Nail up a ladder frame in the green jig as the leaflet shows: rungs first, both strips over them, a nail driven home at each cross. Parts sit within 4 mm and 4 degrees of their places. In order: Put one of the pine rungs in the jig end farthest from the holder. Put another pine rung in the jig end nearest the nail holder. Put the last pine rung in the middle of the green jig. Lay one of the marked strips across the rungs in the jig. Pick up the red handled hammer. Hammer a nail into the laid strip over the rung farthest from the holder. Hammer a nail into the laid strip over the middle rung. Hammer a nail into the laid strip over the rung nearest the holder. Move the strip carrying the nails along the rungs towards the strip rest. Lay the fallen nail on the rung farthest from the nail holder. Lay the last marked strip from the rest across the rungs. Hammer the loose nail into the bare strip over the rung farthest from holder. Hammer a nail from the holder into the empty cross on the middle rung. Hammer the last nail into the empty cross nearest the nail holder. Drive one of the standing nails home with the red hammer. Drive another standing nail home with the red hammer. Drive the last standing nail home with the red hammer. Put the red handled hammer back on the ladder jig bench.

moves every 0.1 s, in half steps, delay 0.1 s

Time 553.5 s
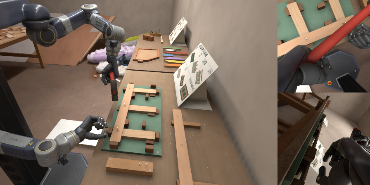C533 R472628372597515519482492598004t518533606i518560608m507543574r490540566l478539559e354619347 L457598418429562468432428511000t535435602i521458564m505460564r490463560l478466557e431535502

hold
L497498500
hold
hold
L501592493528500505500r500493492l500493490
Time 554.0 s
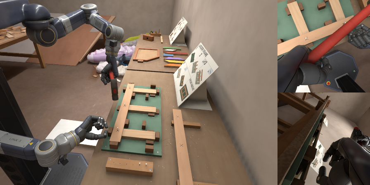C533 R472628372597515519482492598004t518533606i518560608m507543574r490540566l478539559e354619347 L457598418429562467432428510000t535435602i521458564m506460564r490463560l478466557e430535503

L504688487560500513500e626530399
L504690487563502513500i500499497e626544377
L501526496511502497500m500498498r499493492e517500483
L493356510454498484500r499493493e400456598
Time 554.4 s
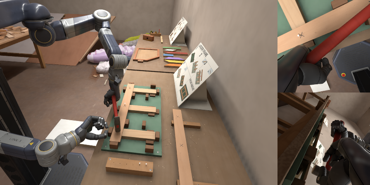C533 R473629372597516519482492598004t518533606i518560608m507543574r490540566l478539559e354618347 L458629416423563489438423486000t535435602i521458563m506460564r491464560l478466557e450541485

L489296520434498479500e361458619
L489368514454500484500e407484569
L497456503e467502523
Lm500499498
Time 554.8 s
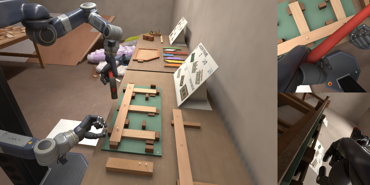C533 R471628373597515519481493598004t518533606i518560608m507543574r490540566l478539559e354618347 L456598419430564468430429510000t535435602i521458563m505459564r490463560l478466557e431534502

Li500498497
hold
Lr499493493
R496490499t499494500i499507499 L495494511m500500498
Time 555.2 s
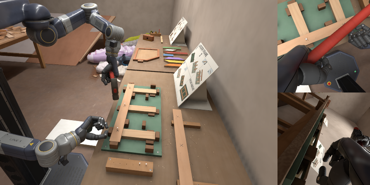C533 R473628372597515519482492598004t518533606i518560608m507543574r490540566l478539559e354619347 L457598418429563468431428510000t535435602i520458563m505459564r490463560l478466557e431534502

R498472493497498503500t499486500i498515499 L502496535497502497500
R497452489493496504500t498483504i497519503 L506496561499502499500
R497432486492494506500 L506496586499504499500i500498497e447508530
R498422484492494509500t498492503 L507494600499504499500e443506528
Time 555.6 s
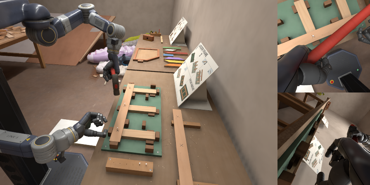C533 R472621371596518521480495598028t516518609i516578610m507543574r490540566l478539559e355619346 L458598428429563469432428510000t535435602i520458564m505459564r490463560l478466557e426535505

R497424483492494509500 L507494606499504499500e443504525
R497436486493494507500 L508494604499504499500e451508520
R497452489494496506500 L507496603499506499500i501498498e458506515
R497468492 L507496603499506499500e464506512
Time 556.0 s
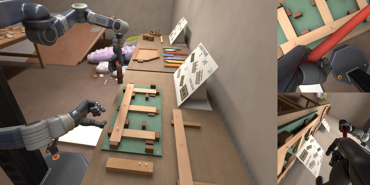C533 R472606368594526524475500597034t515513610i515581611m507543574r490540566l478539559e364622343 L460597452428563472432427511000t535435602i520458564m505460564r490463560l478466557e415536511

R498484496499500501500 L505494605500504500500e472506509
L505494605500504500500r498493492e480506506
L507494603500506497500m500500497e489502503
L508494602500506497500i500499497
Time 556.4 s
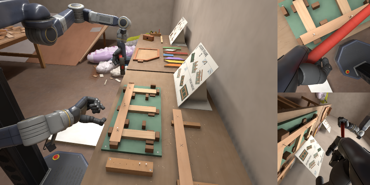C533 R472603367593527524475500597035t515513610i515581611m507543574r490540566l478539559e367623341 L462597476426563475434426513000t535435602i521458564m505460564r490463560l478466557e408536513

L507494603500504500500
R497500497 L507494603500504500500e510506498
L507494603499506499500m500499498r499493493e520506497
L508494602500506497500e527510495
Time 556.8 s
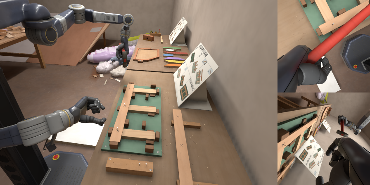C533 R472603367593527524475500597035t515513610i515581611m507543574r490540566l478539559e367623341 L465596500425562479435426513000t535435602i521458564m505460564r490463560l478466557e409537513

L506494597501506499500e534508491
L505494585r500493492e538510489
L504494562499504499500e534508488
L502496538
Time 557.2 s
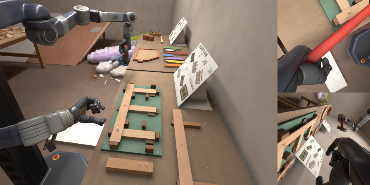C533 R472603367593527524475500597035t515513610i515581611m507543574r490540566l478539559e367623341 L467596520424562482435425514000t535435602i521458564m505460564r490463560l478466557e415539511

L500496514
hold
hold
hold
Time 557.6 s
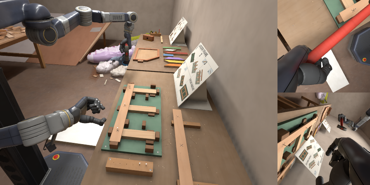C533 R472603367593527524475500597035t515513610i515581611m507543574r490540566l478539559e367623341 L467596524424562483436425514000t535435602i521458564m505460564r490463560l478466557e419539510

R499496501501500499500
R503490506504498496500
R506480511507498493500
R509470520512498490500 Lm500499499
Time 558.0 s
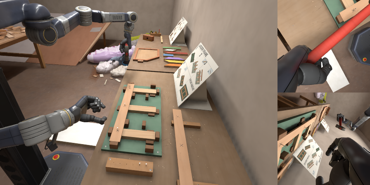C533 R473602369594525525475499597035t515513610i515581611m507543574r490540566l478539559e367623341 L467596524424562483436425514000t535435602i521458564m505460564r490463560l478466557e419539510

R511462527515496487500
R513454532519496485500 Lr499493493
R514444538525496482500 Lm500499498
R514436541528496482500
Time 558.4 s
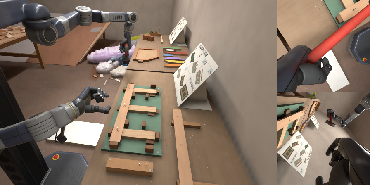C533 R476592376595512530471489595035t515513610i515581611m507543574r490540566l478539559e370623339 L467596524424562483436425514000t535435602i521458564m505460564r490463560l478466557e419539510

R514430544534498485500
R514426544538498486500
R512428542541498489500
R511430541544498495500
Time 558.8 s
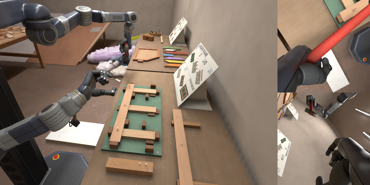C533 R480576386594493532467468589035t515513610i515581611m507543574r490540566l478539559e375624336 L467596524424562483436425514000t535435602i521458564m505460564r490463560l478466557e419539510

R514434541547498500500 Lr498493492
R515442542545500507500
R518458545543500516500e540498505
R521472548543500524500e541498509 Lr499493492
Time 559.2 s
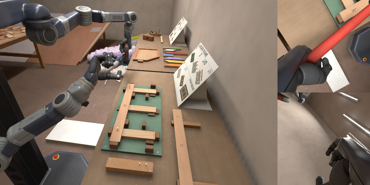C533 R484563396595486529469439573035t515513610i515581611m507543574r490540566l478539559e383624334 L467596524424562483436425514000t535435602i521458564m505460564r490463560l478466557e419539510

R522488552540500533500
R524506553533500540500
R523522557527498547500
R520534558524498553500e550488514
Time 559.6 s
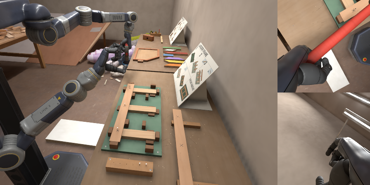C533 R490563408596504528489415552035t515513610i515581611m507543574r490540566l478539559e392623336 L467596524424562483436425514000t535435602i521458564m505460564r490463560l478466557e419539510

R518546553520500558500
R511554552516500559500 Lr500493492
R509560542513502559500e551482516
R506560531511504561500e555478511
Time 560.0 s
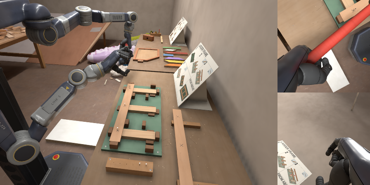C533 R494575420586541531528412539035t515513610i515581611m507543574r490540566l478539559e403620340 L467596524424562483436425514000t535435602i521458564m505460564r490463560l478466557e419539510

R503560520508508561500e555476511
R497558509506512558500e554474510 Li500498497l500493489
R493556499503516555500e553472509
R490554490500518552500e551470504
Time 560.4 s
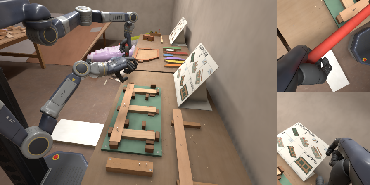C533 R494590424562573530566431530035t515513610i515581611m507543574r490540566l478539559e414615342 L467596524424562483436425514000t535435602i521458564m505460564r491463560l478466557e418539510

R487548485495518548500e550468503
R483544481493520545500e548466505 Lm500499497
R478538476492522543500e545466505 Lr499493492l500493490
R478530474492522537500e542464502
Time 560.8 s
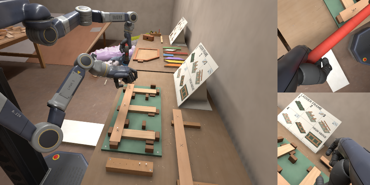C533 R490602421536591520590461519035t515513610i515581611m507543574r490540566l478539559e424609342 L467596524424562483436425514000t535435602i520458564m505460564r491463560l478466557e418539510

R480524472489520534500e542462502 Lm500499498
R481518474488520530500e541462503
R482512475489520526500e537462505
R485504475491520521500e534462505
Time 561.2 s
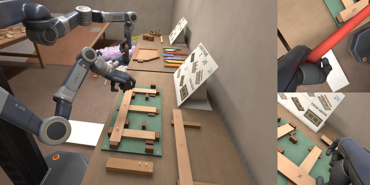C533 R485608415515598509599485505035t515513610i515581611m507543574r490540566l478539559e433601342 L467596524424562483436425514000t535435602i520458564m505460564r490463560l478466557e418539510

R487500476491518519500e528466505 Lr498493493
R488498480492514514500e523470505
R491496483493510510500e518476504 Ll499493490
R493496487494508506500e513482504
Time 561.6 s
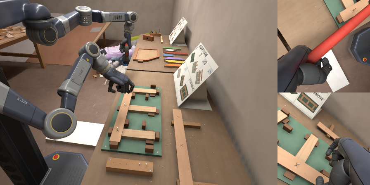C533 R482608411503600502600498493035t515513610i515581611m507543574r490540566l478539559e439594343 L467596524424562483436425514000t535435602i520458564m505460564r490463560l478466557e418539510

R494498492496504504500e507488504
Lr499493492
R499498499500500500500 Li501499497
Lr500493492
hold
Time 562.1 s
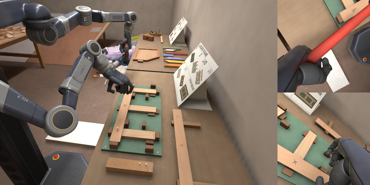C533 R482608410500600500600500491035t515513610i515581611m507543574r490540566l478539559e441592343 L467596524424562483436425514000t535435602i521458564m505460564r490463560l478466557e418539510

Ll500493490
R500516508
R505536524
R508552538 Li500499497
R511562544 Lr499493493
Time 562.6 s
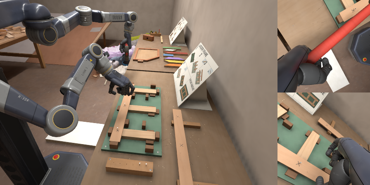C533 R483613413500600500600500491035t515513610i515581611m507543574r490540566l478539559e440593344 L467596524424562483436425514000t535435602i521458564m505460564r490463560l478466557e418539510

R508564538501502499500
R505560527
R502552516
R500546506e494508500 Li500498498
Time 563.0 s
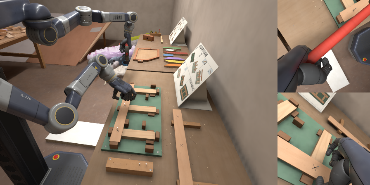C533 R485627421500600500599500490035t515513610i515581611m507543574r490540566l478539559e437595350 L467596524424562483436425514000t535435602i521458564m505460564r490463560l478466557e418539510

R499538499
R497532497
R497524497 Li500499497m500499499
R499516499
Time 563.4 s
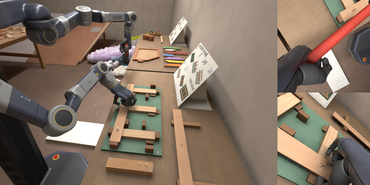C533 R485636422500600500599500490035t515513610i515581611m507543574r490540566l478539559e436597349 L467596524424562483436425514000t535435602i521458564m505460564r490463560l478466557e418539510

R499508499
Lm500499498
Ri500500501m499500500
hold
Rt501502497i501497497
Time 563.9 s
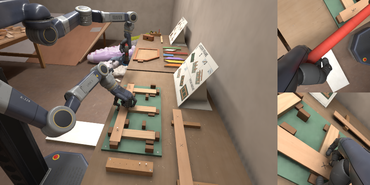C533 R485637422501600500599499490034t515513610i515580610m506543574r490540566l478539559e435598349 L467596524424562483436425514000t535435602i521458564m505460564r490463560l478466557e418539510

Rt501505496i501495497
hold
Rt501505499i501496500
Rt501505499i501495500
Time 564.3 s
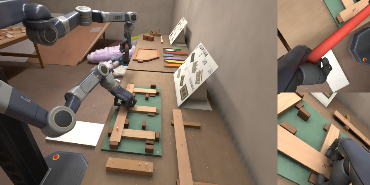C533 R485638422500600500599500490027t516517607i516576608m506543574r490540566l478539559e435598349 L467596524424562483436425514000t535435602i521458564m505460564r490463560l478466557e418539510

Rt500503500i500495500
Rt500502499i500498499r500500499 Lm500500498l499493491
Rt500503499i501496498m501500498r500501498l501500499 Lr498493492
Rt500504499m501500497r500500497l501500497
Rt500505499i501495499m500500497r500500497 Lr499493492
Rm500500497r500500497l500500498 Lm500499498l500493490
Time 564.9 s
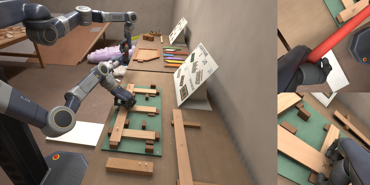C533 R485638422500600500599500490025t517519607i517574608m506544572r490540564l479539558e435598349 L467596524424562483436425514000t535435602i520458564m505460564r490463560l478466557e418539510

Rt500506498i501494498m500500497r500500497l500500498
Ri501493498m500500497l500501498
Rt500507499m500500497r500501498l500501498
R499488499t500508498i501492497m500500497r500501498l500501498
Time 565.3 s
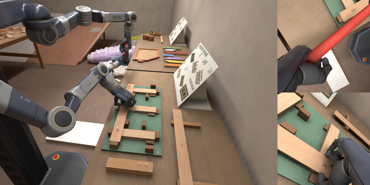C533 R485637422500600500599500490025t517519607i517574608m506544568r490540561l479540555e435598349 L467596524424562483436425514000t535435602i520458564m505460564r490463560l478466557e418539510

R499474499i501491497m500501498r500501498
R499464499i501492498m500501498r500501498l500501498
R500464497t500504499i500495499m500501498r500501498
R515472495t500505498i501494498
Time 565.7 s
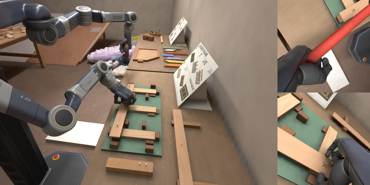C533 R485633422500600500599500490025t516519607i517574608m506544565r490541558l478541553e436597349 L467596524424562483436425514000t535435602i520458564m505460564r490463560l478466557e418539510

R538482495t500507498i501493497m500500499r500501498l500500499
R552490495i501492497m500500499
R556496493t500509498i501491497
R559496493
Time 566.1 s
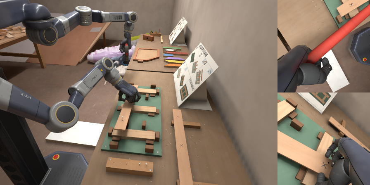C533 R493629421500600500599500490025t516519607i516573608m506545563r490542556l478541551e438594351 L467596524424562483436425514000t535435602i520458564m505460564r490463560l478466557e418539510

R559496493t501510497i502490496e519470509
R558496492
R558496492r499501500
R558496494
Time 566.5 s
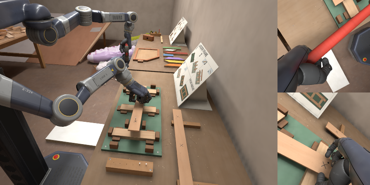C533 R507629420500600500599500490025t517519607i517573608m506545563r490542556l478541551e442588353 L467596524424562483436425514000t535435602i520458564m505460564r490463560l478466557e418539510

R556498493
R545504493
R531510494
R515508495
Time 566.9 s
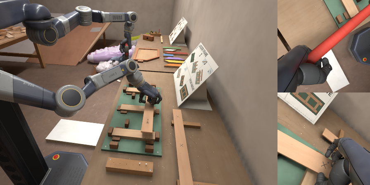C533 R519630419500600500599500490025t517519607i517573608m506545563r489543556l478541551e444582357 L467596524424562483436425514000t535435602i520458564m505460564r490463560l478466557e418539510

Lr500493492
hold
hold
Lr499493492
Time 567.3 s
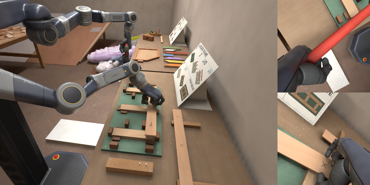C533 R521631418500600500599500490025t517519607i517574608m506545563r489543556l478541551e444581359 L467596524424562483436425514000t535435602i520458564m505460564r491463560l478466557e418539510

Li501499497
L497496497
R497500497503502500500
R497502497506502500500 Ll499494490
R498502496506504500500
R497502497506504500500 Li500498497
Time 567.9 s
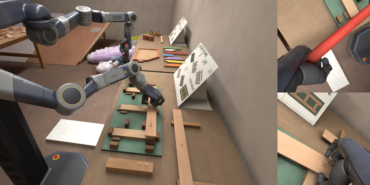C533 R521632418500600502599500489025t517519607i517574608m506545563r489543556l478541551e444582358 L467596524424562483436425514000t535435602i521458564m505460564r490463560l478466557e418539510

R497504497504502498500 Lm500498498
R497506497
R497508497 Ll500493490
R497508497 Lr499493492
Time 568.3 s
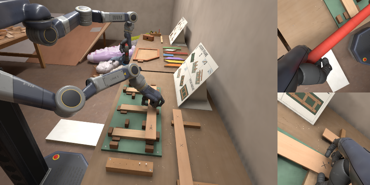C533 R521633418501600505599500488025t516519607i517574608m506545563r489543556l478541551e444583357 L467596524424562483436425514000t535435602i521458564m505459564r490463560l478466557e418539510

Lm500499498
hold
hold
R496502499 Li500498497
R496506499
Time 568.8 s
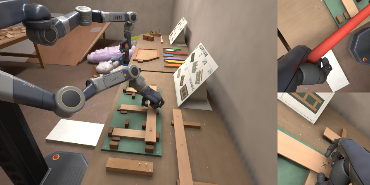C533 R521634418501600505599500488025t516519607i517574608m506545563r489543556l478541551e443583357 L467596524424562483436425514000t535435602i521458564m505459564r490463560l478466557e418539510

R497508500
R499506499
R497504497
R496504499
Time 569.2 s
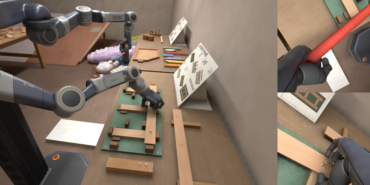C533 R521636418501600505599500488025t516519607i517574608m506545563r489543556l478541551e443584358 L467596524424562483436425514000t535435602i521458564m505459564r490463560l478466557e418539510

R497502497
Lr498493492
hold
Lm500500498
Rt501508498i501492498
Rt500503499i500497499 Lr499493492
